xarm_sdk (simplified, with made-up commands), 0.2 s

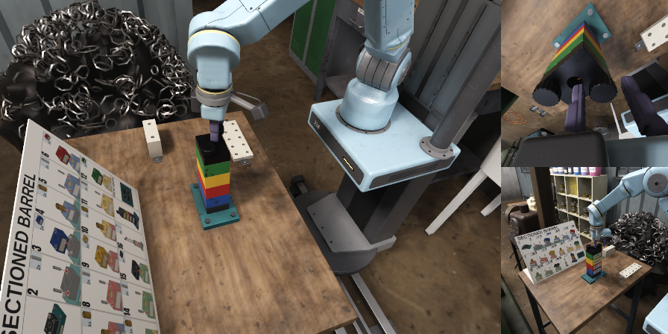R 563 117 225, 1 0 -100, -47 -88 0, 41. Base. Camera 707 620 667, -29 -63 -72, -93 35 7
arm.set_servo_cartesian([563.5, 117.1, 224.8, -179.8, -0.3, -28.2])
arm.set_gripper_position(483)
base.move(0.0, 0.0, 0.0)

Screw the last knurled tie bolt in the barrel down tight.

arm.set_servo_cartesian([553.7, 119.2, 224.8, -179.8, -0.3, 0.3])
base.move(0.0, 0.1, 0.0)
